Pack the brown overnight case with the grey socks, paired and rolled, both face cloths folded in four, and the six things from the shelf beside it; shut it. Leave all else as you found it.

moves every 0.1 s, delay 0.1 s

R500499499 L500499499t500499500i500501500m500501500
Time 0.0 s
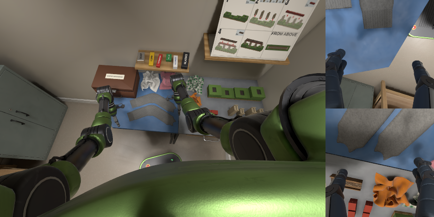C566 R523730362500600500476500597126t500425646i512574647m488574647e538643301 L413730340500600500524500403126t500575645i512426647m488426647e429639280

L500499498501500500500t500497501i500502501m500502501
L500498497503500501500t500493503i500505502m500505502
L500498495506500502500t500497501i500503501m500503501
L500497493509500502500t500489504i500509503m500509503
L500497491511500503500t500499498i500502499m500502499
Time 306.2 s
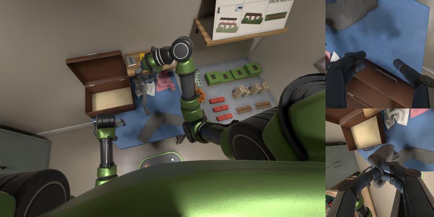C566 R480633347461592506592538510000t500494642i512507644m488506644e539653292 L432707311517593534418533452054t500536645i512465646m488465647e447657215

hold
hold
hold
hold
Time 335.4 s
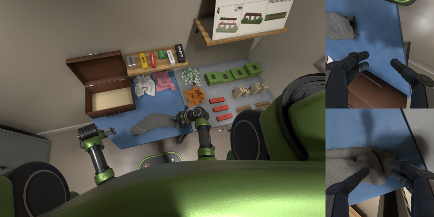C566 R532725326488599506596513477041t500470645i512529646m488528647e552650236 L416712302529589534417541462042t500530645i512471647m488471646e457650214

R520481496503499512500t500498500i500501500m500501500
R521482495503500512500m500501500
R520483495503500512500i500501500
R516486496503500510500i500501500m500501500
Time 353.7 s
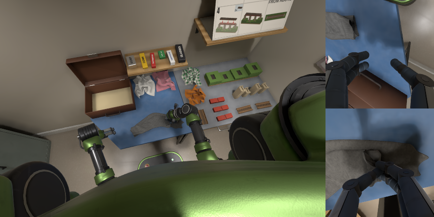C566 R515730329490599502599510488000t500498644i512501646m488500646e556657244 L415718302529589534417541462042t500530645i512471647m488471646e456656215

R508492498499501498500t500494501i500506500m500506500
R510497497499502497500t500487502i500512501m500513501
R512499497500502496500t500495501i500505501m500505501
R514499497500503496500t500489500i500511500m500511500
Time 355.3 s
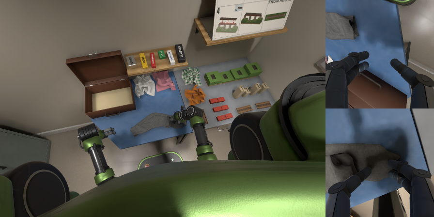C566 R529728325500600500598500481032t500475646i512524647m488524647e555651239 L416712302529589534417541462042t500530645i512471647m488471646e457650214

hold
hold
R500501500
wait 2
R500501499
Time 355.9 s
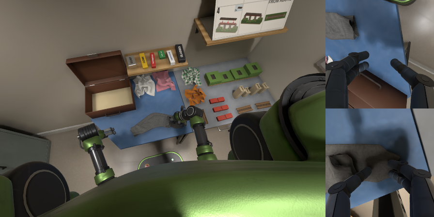C566 R529729326500600500598500481032t500475646i512524647m488524647e555651239 L416712302529589534417541462042t500530645i512471647m488471646e457650214

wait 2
R501501499
Rt500501500
Rt500506498i500496499m500496499
R500502499t500511497i500492498m500492498
Rt500513495i500489497m500490497
Rt500509497i500492498m500492498
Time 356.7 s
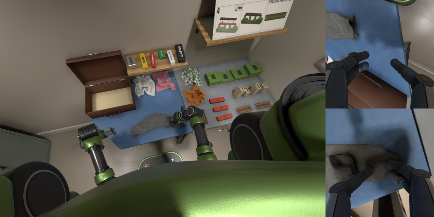C566 R529729325500600500598500481024t500480644i512521646m488521646e555651239 L417712302529589534417541462042t500530645i512471647m488471646e457650214

Rt500503500i500496500m500497500
Rt500498502i500500501m500500501
R500501500i500502501m500502501
Rt500497502i500502501m500501501
Rm500502501
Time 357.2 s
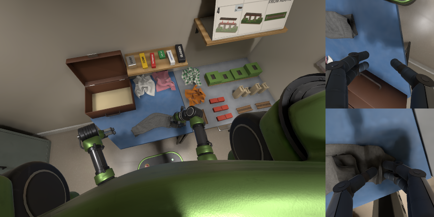C566 R529730325500600500598500481011t500486643i512514645m488515645e555651239 L416712302529589534417541462042t500530645i512471647m488471646e457650214

Ri500502501
Rt500497501m500502501
Ri500502501
Rt500496501i500503501m500502501
Rt500495501i500504501m500504501
Rt500494502i500505501
Rt500496502i500502501m500502501
Ri500502501m500502501
Rt500502500i500498500m500498500
Rt500506498i500495499m500495499
R501502499t500509497i500492498m500492498
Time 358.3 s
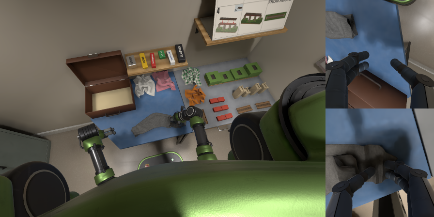C566 R529729326500600500598500481017t500483645i512517646m488517646e555651239 L416712302529589534417541462042t500530645i512471647m488471646e457650214

Rt500514494i500488496m500489496
Rt500514494i500488496m500488496
Rt500512494i500490496m500490496
Rt500507497i500493498m500493498
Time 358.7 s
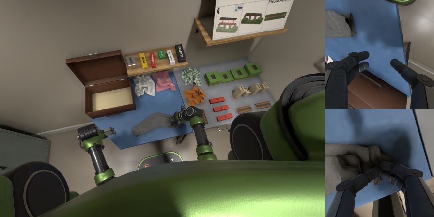C566 R529730325500600500598500481000t500494640i512508643m488508643e555651239 L417712302529589534417541462042t500530645i512471647m488471646e457650214

R500501499t500504499i500495499m500496499
Rt500502500i500497500m500497500
Rt500501501i500499500m500499500
R500502499t500499502i500500501m500500501
Rt500498502i500502501m500502501
Ri500501501m500501501
R500502499t500500501i500500501m500500501
Rt500501500i500498500m500498500
Rt500507497i500494498m500494498
R501502499t500513493i500488495m500488495
Rt500519489i500484493m500484493
R500501499t500519488i500484492m500484492
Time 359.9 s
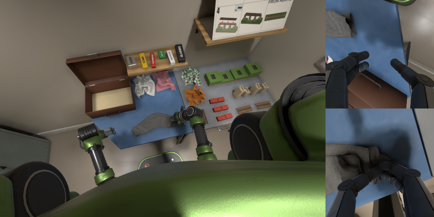C566 R529730326500600500598500481000t500494642i512506644m488507644e555651239 L416712302529589534417541462042t500530645i512471647m488471646e457650214

Rt500520488i500484492m500484492
R500502499
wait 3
R499497500499500497500
R498494500499500495500
R495489501498499491500
R494486501497499489500
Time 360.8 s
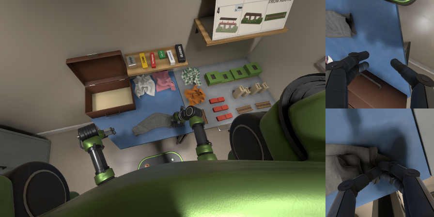C566 R529729326503600500598497481000t500494642i512506644m488506644e555651240 L417712302529589534417541462042t500530645i512471647m488471646e457650214

R491485501497499485500
R488486501496499483500
R485487501496499481500
R482488503496499481500
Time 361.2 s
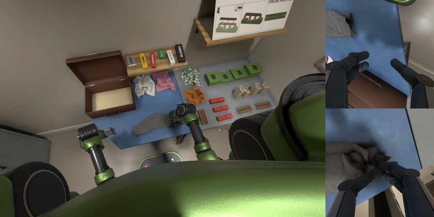C566 R527725326519598496597481482000t500495642i512506644m488506644e558652243 L416712302529589534417541462042t500530645i512471647m488471646e457650214

R480490502496499480500
R478492503497499480500
R478495502497499480500
R478498502497499481500
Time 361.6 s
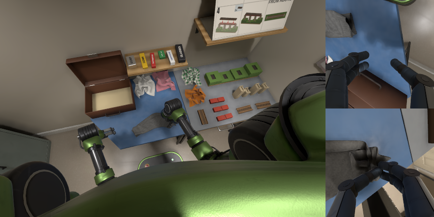C566 R520727328541591492590458485000t500495642i512506644m488506644e556659255 L415718302529589534417541462042t500530645i512471647m488471646e456656215

R478501502497499481500
R477503503497498482500
R478504503497498483500
R479505502497499484500
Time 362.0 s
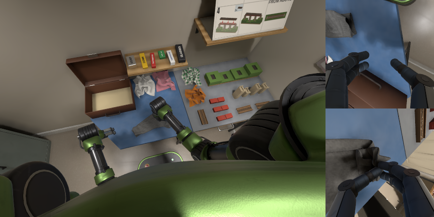C566 R512726329561579490578438488000t500495642i512506644m488506644e547659267 L415718302529589534417541462042t500530645i512471647m488471646e456656215

R481506502498500486500
R483507502499500488500
R486507501499500491500
R490507500499500494500
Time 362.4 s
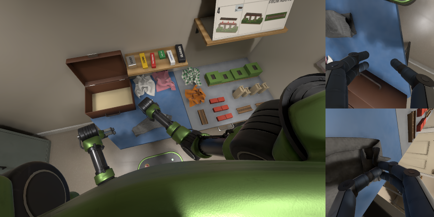C566 R506728329574566489565425491000t500495642i512506644m488506644e536656276 L416718302529589534417541462042t500530645i512471647m488471646e456656214

R494504500499500497500m500484492
R498502500
hold
hold
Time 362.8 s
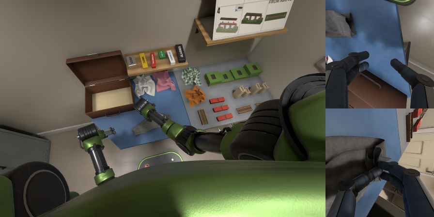C566 R503730330578561488561421492000t500495642i512506644m488506644e531655280 L416718302529589534417541462042t500530645i512471647m488471646e456656214

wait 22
Rt500519489
R500499499501500500500t500513493i500489495m500489495
Rt500500499i500500499m500499500
R500498499t500491503i500508502m500507502
R500497499t500488504i500510503m500510503
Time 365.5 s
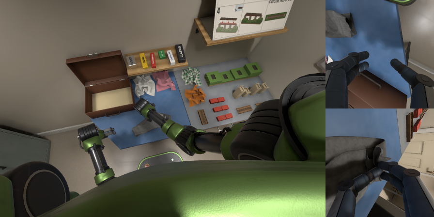C566 R503730330578562488561421491000t500494642i512506644m488506644e531655280 L416718302529589534417541462042t500530645i512471647m488471646e456656214

R500496499t500486504i500512503m500512502
R498495500t500493502i500507501m500507501
R492492501501500503500t500495500i500506500m500505500
R487488501501500506500m500503500
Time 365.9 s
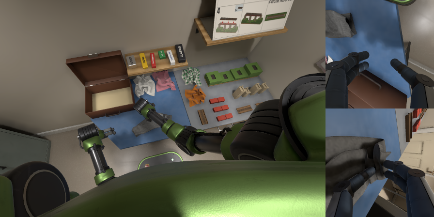C566 R503729330578562489561421491018t500482646i512517647m488517647e532655280 L416718302529589534417541462042t500530645i512471647m488471646e456656214

R487485501502500510500t500496500i500504500m500504500
R492483500502500513500i500503500
R498482500502500516500t500495500i500505500m500505500
R502481499503500519500i500503500
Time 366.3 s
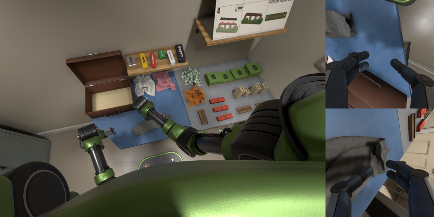C566 R499725330571569490568428490026t500478646i512521647m488521647e534656278 L416718302529589534417541462042t500530645i512471647m488471646e456656214

R505482499503500520500t500495500i500505500m500505500
R507484498503500521500
R507489498503499521500t500496500i500504500m500504500
R508493498503499521500t500497500i500503500m500503500
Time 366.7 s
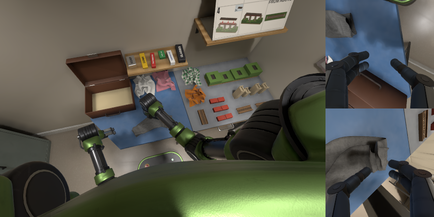C566 R499719330553584492583446488036t500473646i512526647m488526647e543658270 L416718302529589534417541462042t500530645i512471647m488471646e456656214

R510496498503499521500t500496500i500504500m500504500
R512498498503500521500
R515499497503500521500t500497500i500503500m500503500
R517499497503500521500t500497500i500503500m500503500
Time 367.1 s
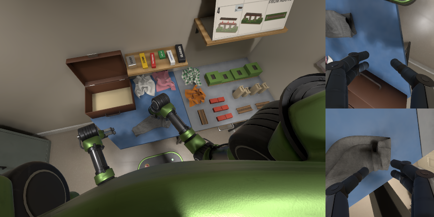C566 R501718330531595496594469487044t500469646i512530647m488530647e552659261 L416718302529589534417541462042t500530645i512471647m488471646e456656215

R519499496503499521500t500497500i500503500m500503500
R521499496503499521500t500497500i500503500m500504500
R522499496503499520500t500497500i500503500
R521500496503500519500i500503500m500503500
